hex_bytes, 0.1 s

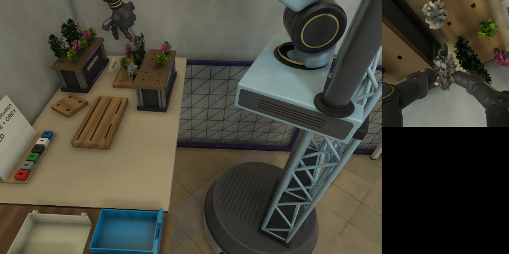R -252 516 1081, 20 94 27, -73 -4 68, 22, tips 0 -25 175, 30 102 173, 0 21 177, -30 102 173. Base. Camera 1521, 0 70 71, 100 0 0

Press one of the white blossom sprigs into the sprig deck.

73977C7628247F882DF3A800800800800800800800800800800800800800800800
